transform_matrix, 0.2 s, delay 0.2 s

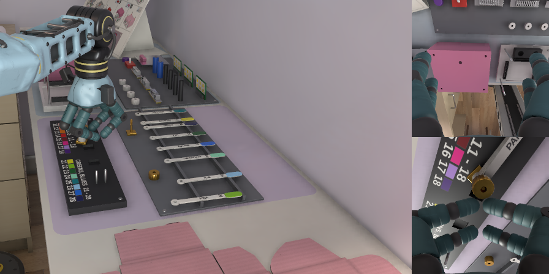R 376 -238 813, 1 0 -100, 88 47 0, 2, tips 19 -8 109, 19 10 109, -19 10 109, -19 -10 109. L 498 249 1023, 0 0 -100, 0 -100 0, 112, tips 19 66 131, 19 -66 131, -19 -66 131, -19 66 131. Base. Camera 242 -1047 1216, 38 82 -43, 92 -38 8
right matrix: -0.474 0.881 0.005 0.376 0.881 0.474 0.000 -0.238 -0.003 0.005 -1.000 0.813; gripper: 0.002; thumb: 0.019 -0.008 0.109; index: 0.019 0.010 0.109; middle: -0.019 0.010 0.109; ring: -0.019 -0.010 0.109
left matrix: 1.000 0.001 -0.002 0.498 0.001 -1.000 -0.003 0.249 -0.002 0.003 -1.000 1.023; gripper: 0.112; thumb: 0.019 0.066 0.131; index: 0.019 -0.066 0.131; middle: -0.019 -0.066 0.131; ring: -0.019 0.066 0.131
base: 0.000 0.000 0.000

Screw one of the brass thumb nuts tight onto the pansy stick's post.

right matrix: -0.475 0.880 0.006 0.376 0.880 0.475 -0.001 -0.240 -0.004 0.005 -1.000 0.813; gripper: 0.000; thumb: 0.019 -0.005 0.109; index: 0.019 0.007 0.109; middle: -0.019 0.006 0.109; ring: -0.019 -0.007 0.109
left matrix: 1.000 0.000 -0.002 0.498 0.000 -1.000 -0.001 0.246 -0.002 0.001 -1.000 1.023
base: 0.000 -0.001 -0.001
